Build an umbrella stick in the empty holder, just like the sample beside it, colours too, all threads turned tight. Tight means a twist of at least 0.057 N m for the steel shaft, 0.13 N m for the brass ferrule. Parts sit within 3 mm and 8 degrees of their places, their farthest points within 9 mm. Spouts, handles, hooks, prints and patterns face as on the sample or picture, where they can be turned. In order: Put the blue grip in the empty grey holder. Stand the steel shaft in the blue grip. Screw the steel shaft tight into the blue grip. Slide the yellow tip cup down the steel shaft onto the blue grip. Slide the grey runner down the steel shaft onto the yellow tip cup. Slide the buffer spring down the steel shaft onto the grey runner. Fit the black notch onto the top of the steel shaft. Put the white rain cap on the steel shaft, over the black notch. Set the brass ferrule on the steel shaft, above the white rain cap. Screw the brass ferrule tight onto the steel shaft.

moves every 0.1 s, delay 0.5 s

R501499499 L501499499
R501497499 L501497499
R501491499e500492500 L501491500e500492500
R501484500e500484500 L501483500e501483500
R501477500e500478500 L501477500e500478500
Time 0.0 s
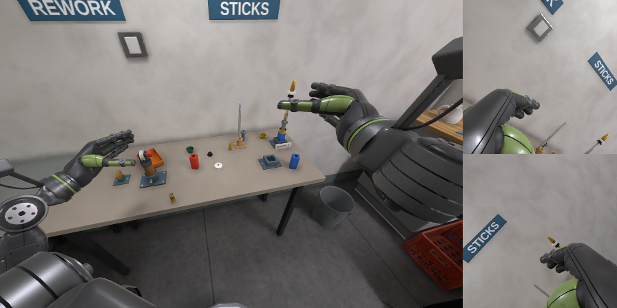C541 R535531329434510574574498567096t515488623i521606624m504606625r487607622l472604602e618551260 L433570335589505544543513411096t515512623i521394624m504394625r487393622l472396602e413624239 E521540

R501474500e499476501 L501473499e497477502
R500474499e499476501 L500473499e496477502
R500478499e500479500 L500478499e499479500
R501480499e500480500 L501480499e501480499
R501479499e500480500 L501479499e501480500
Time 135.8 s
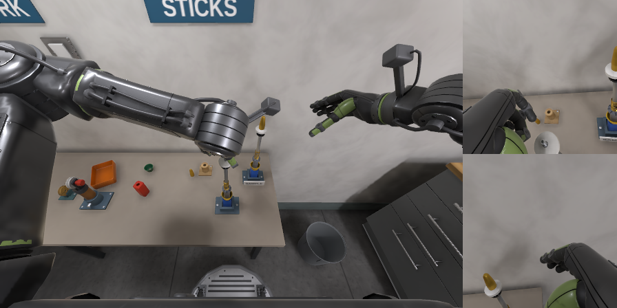C549 R556567338437574523534499594096t515488623i521606624m504606625r487607622l472604602e632550253 L497586322517598511549501413029t516484607i516422608m506457574r490460566l479461559e426529306 E500549

Lt498522515i504477514m499463547
Lt498523509i506482507m500442538
Lt499515502i506491501m501456518
Lt500507499i504497499m501472502
Lm501488499
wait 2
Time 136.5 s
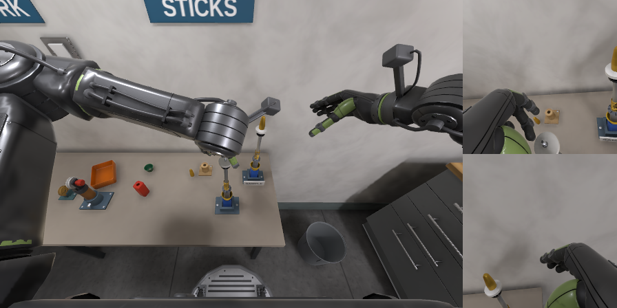C549 R556567338437574523534499594096t515488623i521606624m504606625r487607622l472604602e632550253 L497586322517598511549501413079t515505624i519397625m505424623r490460566l479461559e426529306 E500549

hold
L493498498t500488502i500513502m500508500e495496497
L486497497t500484502i500517502m500512500
L477497498499499501500t500485501i500515501m500511500
L468499500499498502500t500490500i500510500m500512500
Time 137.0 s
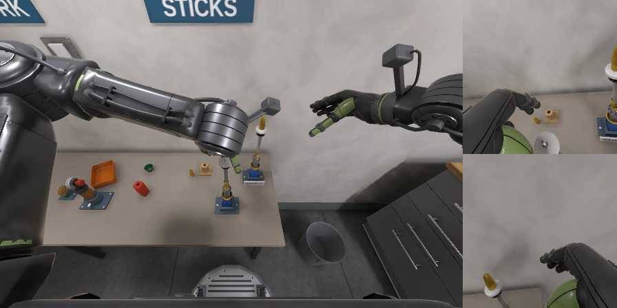C549 R556567338437574523534499594096t515488623i521606624m504606625r487607622l472604602e632550253 L497586322517598511549501413096t515512623i523394624m506394625r490460566l479461559e426529306 E500549

L462506503499497503500t499492500i500510500m500512500
L460513507498497503500t499489500i500511500m500512500
L464521512498497503500t500490500i500510500m500512500e473512490
L469529516498497503500t500492500m500512500
L475534519498498503500t500492500i500506500m500505500
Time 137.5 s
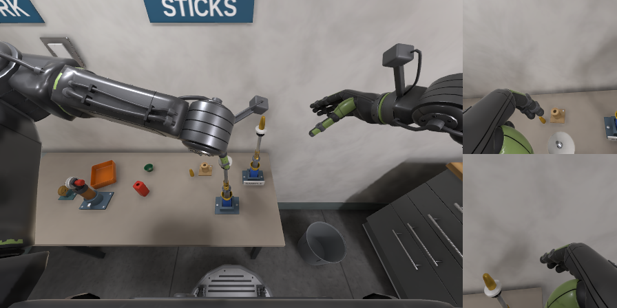C549 R555566338437574523534499594096t515488623i521606624m504606625r487607622l472604602e632550253 L488586322516598510550501413071t516495625i523412626m506407626r490460566l479461559e417528303 E500549

L480537521499498503500t500497500m500505500
L483538522499497503500t500496500e499520503
L486539522499497502500t500496499i500503499m500505499e502518504
L487540522499498502500t500498500i501500500m500501500e505520505
L487540522499498502500e505522505
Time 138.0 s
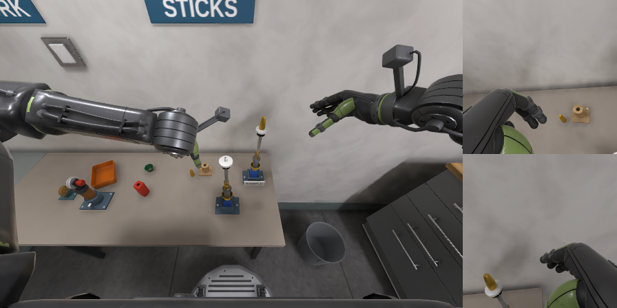C549 R556567338437574523534499594096t515488623i521606624m504606625r487607622l472604602e632550253 L470599330510599507554500416042t515482625i523425626m506425626r490460566l479461559e403537299 E500549

L488540522499498502500t500501500i500499500e508522506
L487541522499498502500e509521506
L486540521499498502500
L484538520499497502500
L484533518499497502500
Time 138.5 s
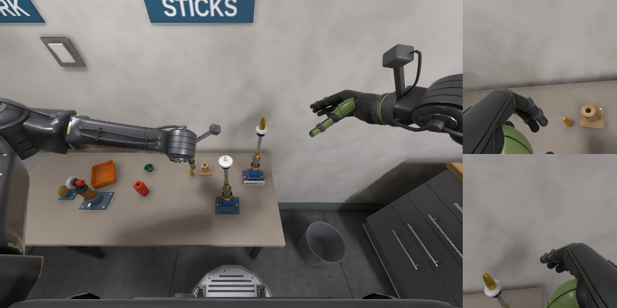C549 R556567338437574523534499594096t515488623i521606624m504606625r487607622l472604602e632550253 L462621343505600504558500419035t515478625i524428626m506428625r490460566l479461559e404548301 E500549

L485528514499498502500
L488520509e505509501
L492512505500499501500
L496504502
hold
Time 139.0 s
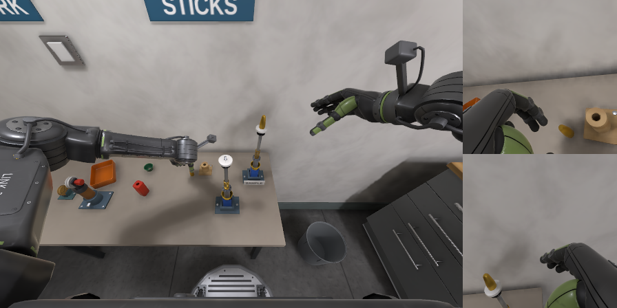C549 R556566338437574523534499594096t515488623i521606624m504606625r487607622l472604602e632550253 L455642355501600501562500421035t515479625i523428625m506428626r490460566l479461559e408559303 E500549

L499499499
hold
hold
L501502501
L502505502
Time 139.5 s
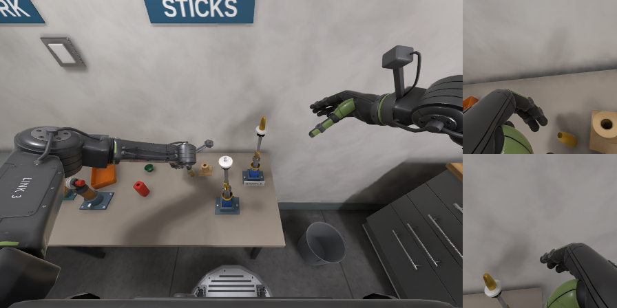C549 R556567338437574523534499594096t515488623i521606624m504606625r487607622l472604602e632550252 L452650358499600500563500422035t515479625i523428625m506428626r490460566l479461559e410563303 E500549

L504510503
L506514504501500500500t500494500i500505500m500505500
L506516504
L504516503m500506500
L502515502i500501500m500501500
L501513501t500494499i500503500m500503499r500500499l500499499
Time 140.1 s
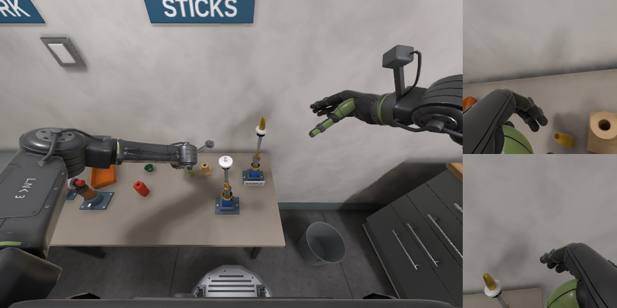C549 R556567338437574523534499594096t515488623i521606624m504606625r487607622l472604602e632550252 L453653359499600500563500422035t515479625i523428625m506428626r490460566l479461559e412565304 E500549

L500510500t500498499i500501500m500502499r499500500l500499500
L499506500t501494499i500503500m500504499r500500499l500500499e506503502
Lt500502500i500501500m500500501r500500501l500500501
Lm500499501
L499499499
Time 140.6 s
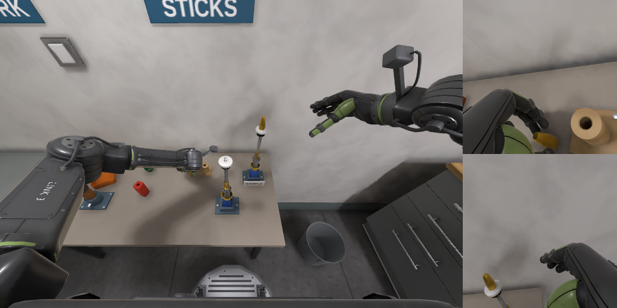C549 R556567338437574523534499594096t515488623i521606624m504606625r487607622l472604602e632550252 L455662361499600500563501422023t515472624i523433625m506433625r490460566l479461559e417571305 E500549

Lt500497501i500505500m500505500
hold
Lt500496500i500505500m500506500
Lt500497500i500505500
Lt500497499i500501500m500502499
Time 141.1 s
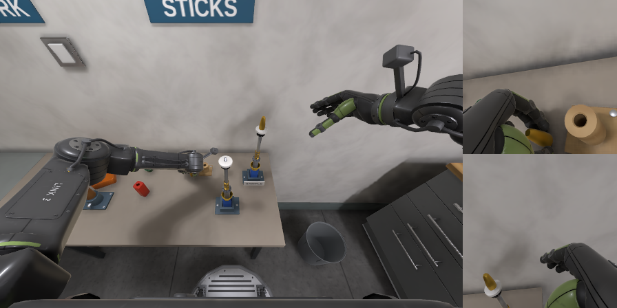C549 R556567338437574523534499594096t515488623i521606624m504606625r487607622l472604602e632550252 L455663361499600501563501422021t515471624i523435625m506435626r490460566l478461559e418572305 E500549

Lt501492498i500502499m500503498r500500498l501500499
Lt501490497m500503498r500500497l501500497
Li499504498m500504498
Li499504499m500505498r500500497
Lr500500497l500500498
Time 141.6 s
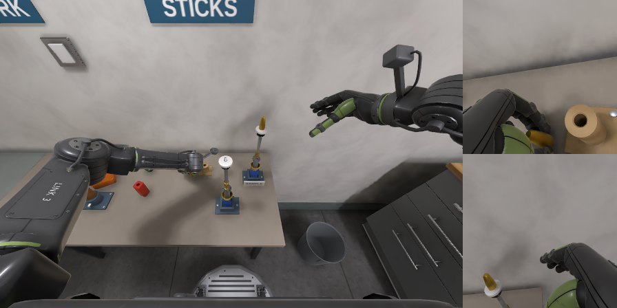C549 R556567338437574523534499594096t515488623i521606624m504606625r487607622l472604602e632550252 L455663361499600501563501422014t515469625i524441626m506440626r490460566l478461560e418572305 E500549

Lt500492498l500500498
Lr500500497l500500498
Ll500499498
L500497499
L500494499r500499498l500499498
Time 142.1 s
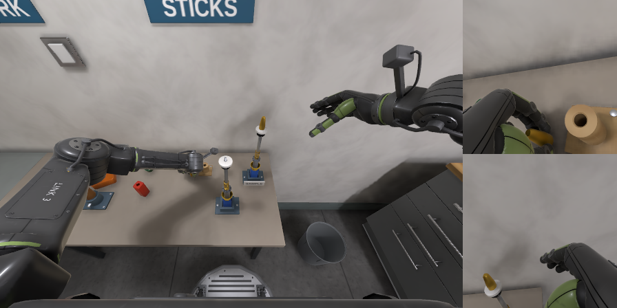C549 R556567338437574523534499594096t515488623i521606624m504606625r487607622l472604602e632550252 L455663361499600501563501422012t516467624i524440625m506440625r490460562l479461556e418572305 E500549

L500488498
L502480496
L505472492500501500500r499499499
L508464487e492478501
L510457483500502500500e490473500
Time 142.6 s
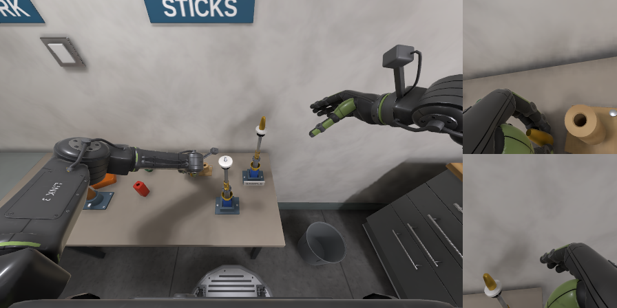C549 R556567338437574523534499594096t515488623i521606624m504606625r487607622l472604602e632550252 L456662361499600501563501422012t516467624i524440626m507440625r490460559l479460553e418571305 E500549

L511454480500503500500e490472499
L511451478500503500500e491474498
L511450478499503500500e491473498
L511450478499503500500e494471497
L510451478500502500500e497472497
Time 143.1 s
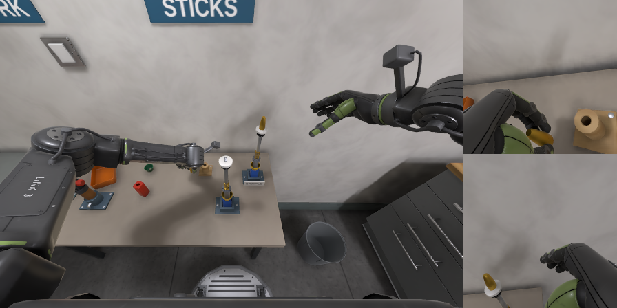C549 R556567338437574523534499594096t515488623i521606624m504606625r487607622l472604602e632550252 L458649357499600501562501422012t516467624i524440626m507440625r490459557l478459552e414564305 E500549

L512451477500502500500
L514451477499503500500
L516453477499503500500
L520455477499503500500e510474500
L525457477499503500500e517474502
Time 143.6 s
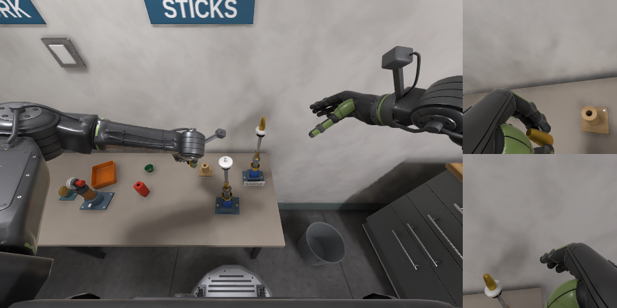C549 R556567338437574523534499594096t515488623i521606624m504606625r487607622l472604602e632551252 L465620344499600502557502418012t516467624i524440626m507440625r490459557l478459552e409546303 E500549

L529460476500503500500e523474503
L530466477500503500500e527468501
L529472480e528468499
L524480485500502499500e525472496
L516488490e518479495
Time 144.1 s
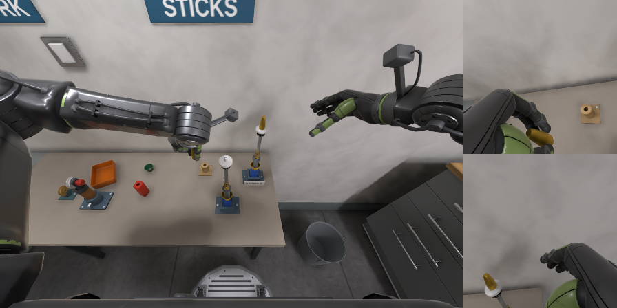C549 R556567338437574523534499594096t515488623i521606624m504606625r487607622l472604602e632550253 L475595332498600501553502415012t516467624i524440626m507440625r490459557l478459552e413532303 E500549

L509492494
hold
hold
hold
hold
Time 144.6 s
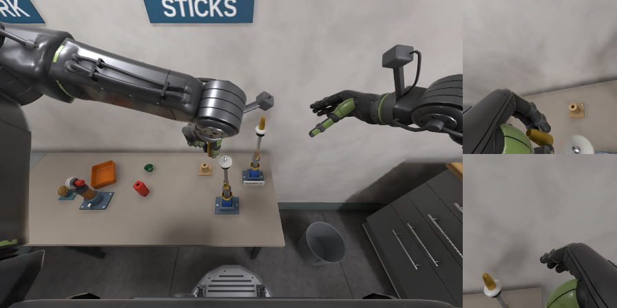C549 R556567338437574523534499594096t515488623i521606624m504606625r487607622l472604602e632550253 L488583323498600502549503413012t516467624i524440626m507440625r490459557l478459552e424519302 E500549

Lt499492498m500504499r500499500
hold
L501499498
L505499498
L510500498501501500500
L514501498502501499500
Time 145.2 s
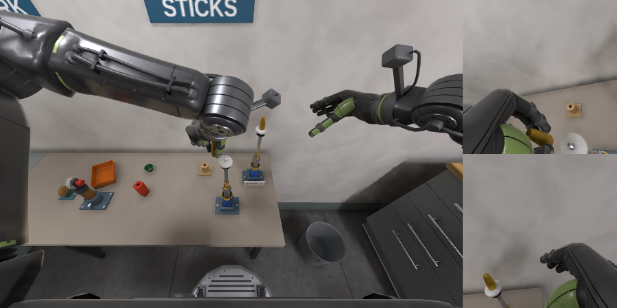C549 R556567338437574523534499594096t515488623i521606624m504606625r487607622l472604602e632550253 L489581322498600502549502413012t516467624i524440626m507440625r490459557l478459552e427516302 E500549

L513501498
L508503498501500499500
L503504498
L500504498
L499504499
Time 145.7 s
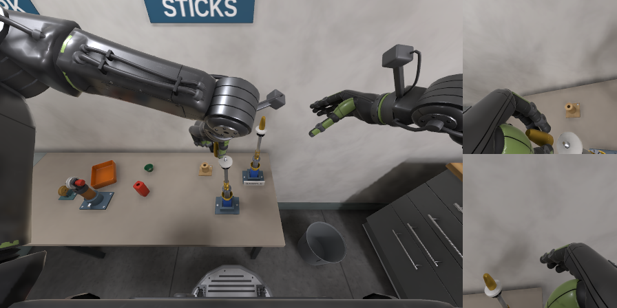C549 R556567338437574523534499594096t515488623i521606624m504606625r487607622l472604602e632550253 L493582322498600503549503413012t515467624i524440626m507440626r490458558l478459552e432516303 E500549

L499505499
L499505499
L499504499
L498503498
L498502498
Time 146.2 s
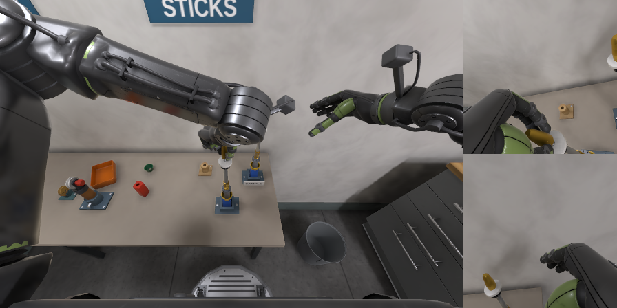C549 R555567338437574523534499594096t515488623i521606624m504606625r487607622l472604602e632550253 L496584322500600504548504413012t515467624i524440626m507440626r490458558l478459552e434518304 E500549

L499501499
hold
hold
hold
L499500499500513500500
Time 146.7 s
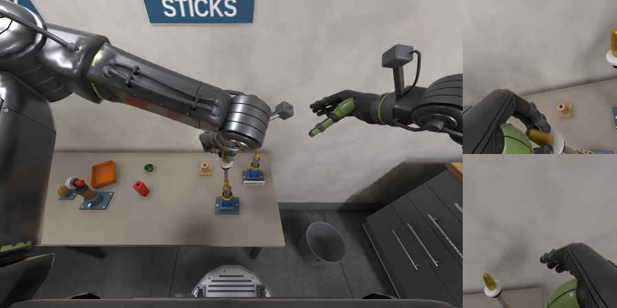C549 R555567338437574523534499594096t515488623i521606624m504606625r487607622l472604602e632550253 L496587322500600504548504413012t515467624i524440626m507440626r490458558l478459552e434519304 E500549

L499500499501528501500t501493498i499505498m499505498e475500496
L498500499501540501500
L498499498500549501500e453508489
L498499499501553502500
L498499499502552501500
L498499499501548501500e461512483
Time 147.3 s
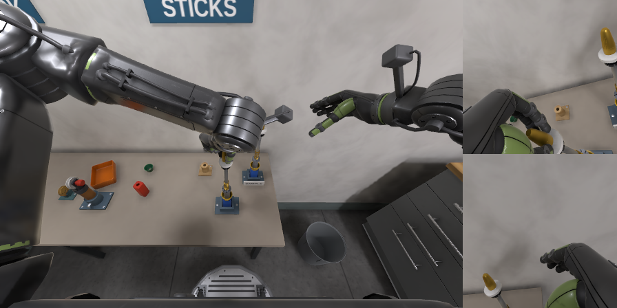C549 R555567338437574523534499594096t515488623i521606624m504606625r487607622l472604602e632550253 L496587322500600504530504405012t515467624i524441625m506440626r490458558l478459552e429519304 E500549

L499498500501543501500
L499498500501540500500e482508490
L499498500501537500500
L498498500501535501500
L498499500501535501500t498492498i499503499m500503499e500515505
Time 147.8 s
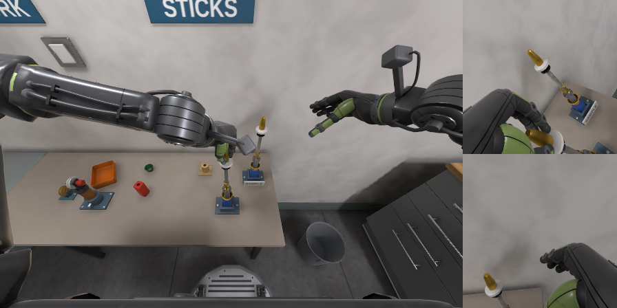C549 R556567338437574523534499594096t515488623i521606624m504606625r487607622l472604602e632550253 L497588321499600504448503415011t516468624i524441625m506441625r490458558l478459552e409525298 E500549

L499499500501537501500
L499499500501539501500
L499500499501543502500e517524517
L499500499501549502500
L499500498501552502500e537513522
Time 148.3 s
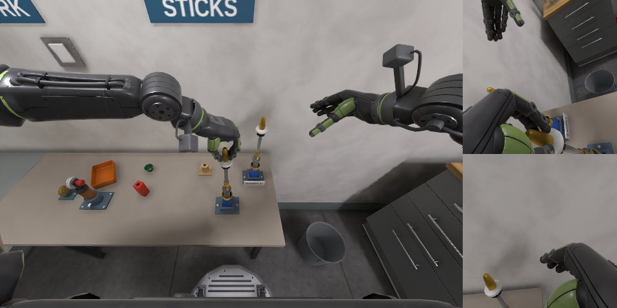C549 R556567338437574523534499594096t515488623i521606624m504606625r487607622l472604602e632550253 L497588321499600503404500470011t516468624i524441625m506441625r490458558l478459552e400530294 E500549

L500501498501553502500
L500501498501553502500e547505519
L499501498501553502500t499493498
L498501498501547502500t499497499i500502499m500501499e543498511
L498501498501537503500t500501500i500499500m500499500
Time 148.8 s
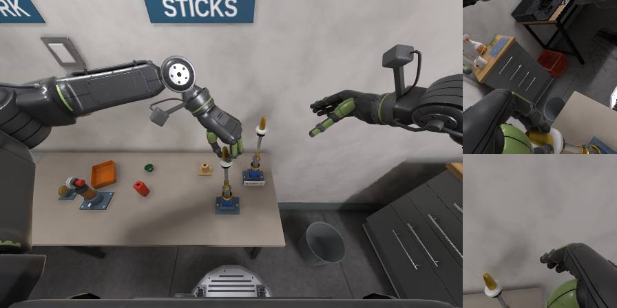C549 R556567338437574523534499594096t515488623i521606624m504606625r487607622l472604602e632550253 L497587322500600504419497559012t515467624i523441625m506440626r490458558l478459552e411542304 E500549

L498501499501514502500t500503500i500497500m500497500
L498501500501488500500t500504500i500495500m500495500
L497500500501468499500t500507500i500491500m500491500r500500502l500500502
L497499500500455499500t500505500i500493501m500493500r500500504l500501504e463499491
L498498499500450498500t500503500i500496501m500496500r500501504l500501503
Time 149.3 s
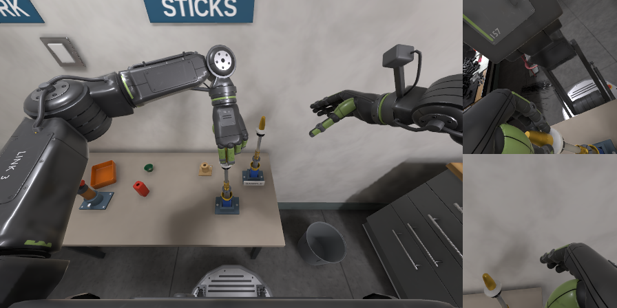C549 R556567338437574523534499594096t515488623i521606624m504606625r487607622l472604602e632550253 L496587321500600503495497600013t515469625i523441625m506440625r490458558l478459552e432543311 E500549

L499498499500449498500r500500504e457494483
L500498499500450498500r500500502l500500502
L500498500500450497500m501500500r500500502e464486479
L499498499500453497500t500499500r500500502
L499498499500457497500l501500502e481473481
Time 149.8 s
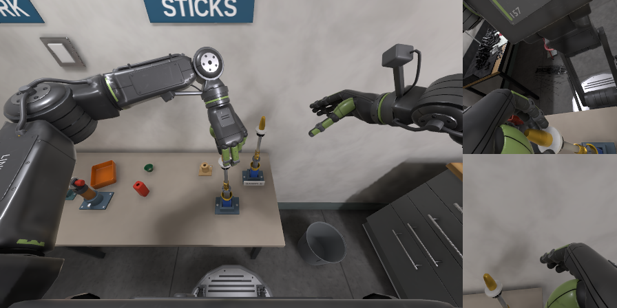C549 R555567338437574523534499594096t515488623i521606624m504606625r487607622l472604602e632550252 L496588322499600504440496580029t515475625i523431626m506431625r490458561l478460556e418544307 E500549

L500498498500460497500r500501501
L500497498500463498500r500501501
L500498498499466498500l500501501
L500499498499467498500r500501501
L499500498499465499500e508494503
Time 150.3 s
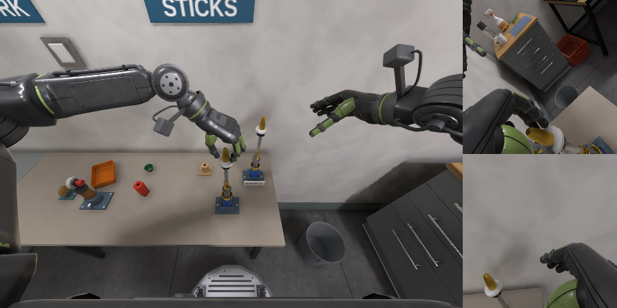C549 R556566338437574523534499594096t515488623i521606624m504606625r487607622l472604602e632550253 L497588322499600504400499502028t515475625i523432626m507431625r490458564l478460558e402534297 E500549

L499500498499464499500e509511512
L499500499499461498500
L500499500499455498500l501500500
L501499499499450498500
L501499498499450499500
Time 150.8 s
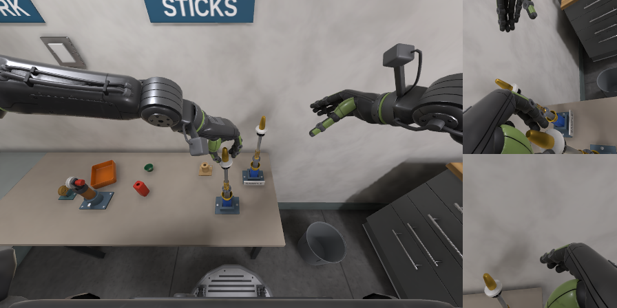C549 R556566338437574523534499594096t515488623i521606624m504606625r487607622l472604602e632550253 L496587322499600504421502439028t515474625i523432626m507431625r490460566l478461560e402522293 E500549

L500499498499449499500e553485511
L499500499499449499500e553484506
L498500499499449499500t500494500i500506500m500505500
L498499499499449498500
L499500498499453498500i500507500m500505500e537498502
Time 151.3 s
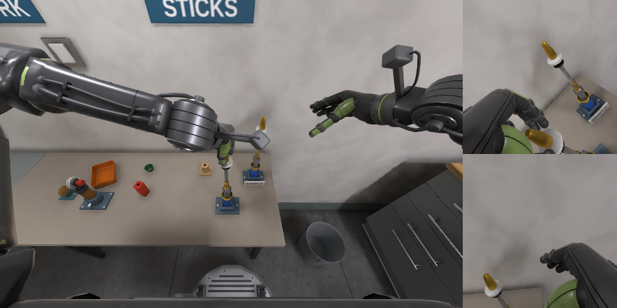C549 R556567338437574523534499594096t515488623i521606624m504606625r487607622l472604602e632550253 L497588322500600504494504400028t515474625i523432626m507431625r490460566l479461560e420521301 E500549

L500500498499461499500t500495500i500507500m500505500e531489496
L499498499500473500500t500495500i500507500m500505500e522488494
L499498499500488500500t500500499i500503500m500506500
Lt501495499i500503499m499502499
L498499499500500499500t501491497i499503498m499502498r500500497l500500498
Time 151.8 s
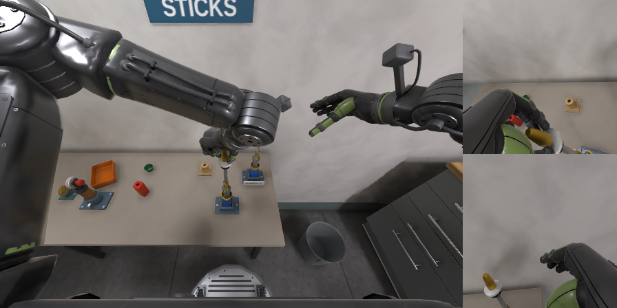C549 R555567338437574523534499594096t515488623i521606624m504606625r487607622l472604602e632550253 L496588322500600504577502437017t515469625i523437626m507436625r490460566l479461560e443517304 E500549

Ll501500497
L499499499t501490497i499504498m500504498r500500497
Lt501492498r500500497l501499497
Lm500505498r500500497
L499498498500502500500l500500498
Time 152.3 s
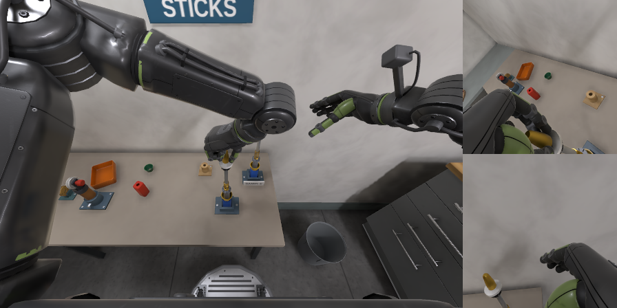C549 R555567338437574523534499594096t515488623i521606624m504606625r487607622l472604602e632550253 L496588322500600504591502458013t515468625i524442626m506439626r490460565l479461559e448514303 E500549

L499499499500512501500r500499497l500500498
L499499499501524501500
L499498499501536501500e480493496
L498498499501546501500r500499499l500499499
L498498499501550502500
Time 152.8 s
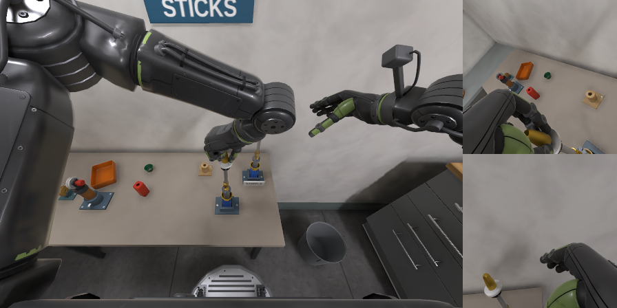C549 R555567338437574523534499594096t515488623i521606624m504606625r487607622l472604602e632550253 L496588322500600504590502456012t515467624i524442625m506438625r490460561l479460555e448514303 E500549

L498498498501550502500e457502494
L499498499501550501500r499499499l500499499
L499498499501551501500e449511489
L498498499501550502500
L498497499501549502500
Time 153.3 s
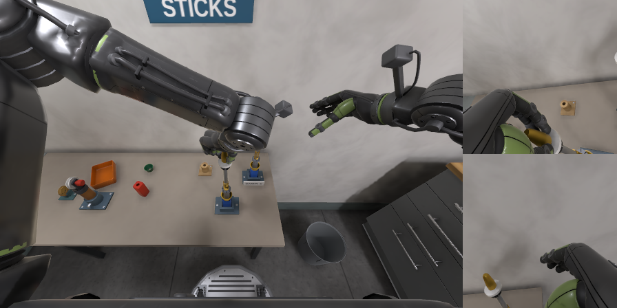C549 R555567338437574523534499594096t515488623i521606624m504606625r487607622l472604602e632550253 L496588322499600504540504408012t515467624i524442625m506438625r490459558l479460553e434512301 E500549

L499497500501544501500e468509487
L499498501501539500500
L499497501501536500500
L499498501501534501500
L499498501501532501500e490528506
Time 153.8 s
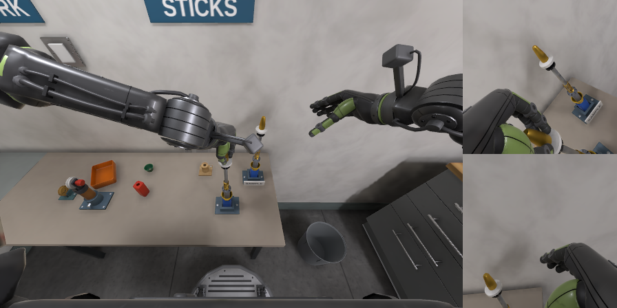C549 R556567338437574523534499594096t515488623i521606624m504606625r487607622l472604602e632550253 L496588321499600504456503410012t516467624i524442625m506438625r490458557l478459552e414516296 E500549

L498499500501533501500e493544512
L497500499501538502500e499553516
L498500499501542502500t499492498i500504499
L499500499501546502500
L500499499501549502500
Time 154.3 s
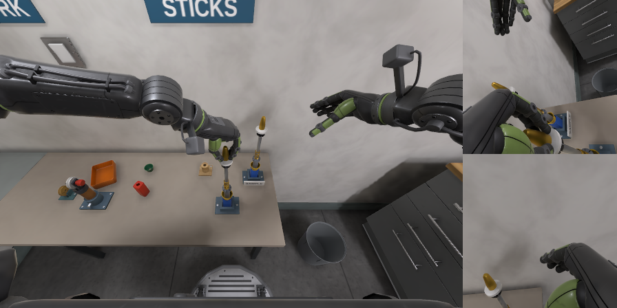C549 R556567338437574523534499594096t515488623i521606624m504606625r487607622l472604602e632550253 L497588322499600504406501467011t516467624i524442625m506438625r490458557l478459552e401526293 E500549

L500500498500550502500
L500500498501550502500e542505519
L500500498501551502500e544498516
L499500498501551502500t499493498e545493513
L499500498501544502500t500497499i499501500m500502499
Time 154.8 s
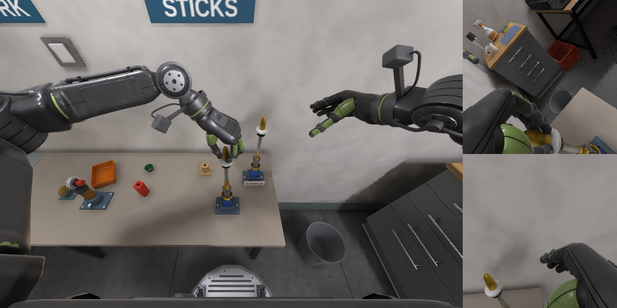C549 R556567338437574523534499594096t515488623i521606624m504606625r487607622l472604602e632550252 L497588322499600504411497546011t515467624i524443625m506438625r490458557l478459552e408546303 E500549

L499500498501535502500t500501500i500499500m500499500e533492506
L498500499501513501500t500502500i500497500m500497500e512488501
L498499500501487500500t500504500i500495500m500495500
L497499500500467499500t500507500i500489500m500492500r500500502l500501502
L497499499500456498500i500491500m500495500r500500504l500501504
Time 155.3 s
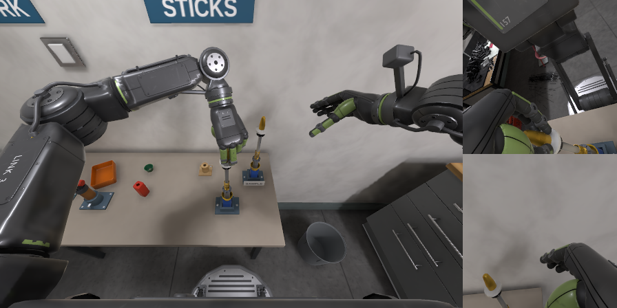C549 R556567338437574523534499594096t515488623i521606624m504606625r487607622l472604602e632550252 L497588321501600503477497597011t515467624i524443625m506438625r490458557l478459552e426546310 E500549

L498499500500451498500t500504500m500498500r500501503
L499499500500449498500t500501500i500499500r500500502l500500503e459495484
L500498499500449498500r500500502
L500497499500450497500r500500502l501500502e464485479
L499498498500453497500r500500502
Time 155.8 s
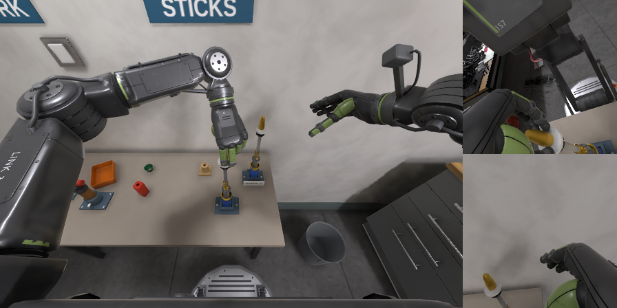C549 R555567338437574523534499594096t515488623i521606624m504606625r487607622l472604602e632550253 L496588321500600504456496590027t515474625i524433625m506431625r490458559l478460554e422544309 E500549

L499498498500457497500r500500502
L500498499499460497500r500500502l500500501
L500498499499463498500l500501501e495472488
L500498498499465498500r500501501
L500499497499466498500r500501501e506481496
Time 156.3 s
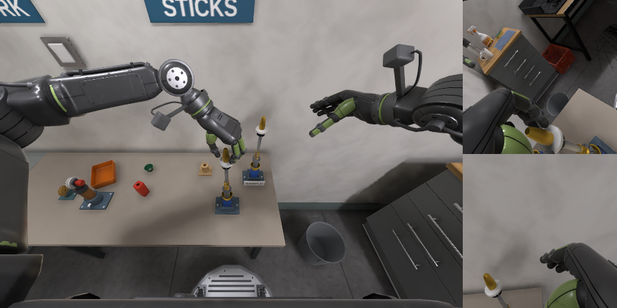C549 R556567338437574523534499594096t515488623i521606624m504606625r487607622l472604602e632550253 L497588322499600504402498517028t515475625i524432625m506431625r490458563l478460558e403538299 E500549

L500500497499464499500l501500501e509494504
L499499499499463499500r500501501l501500501
L499499500499459498500
L500500499499453498500
L501499499499450499500e546483516
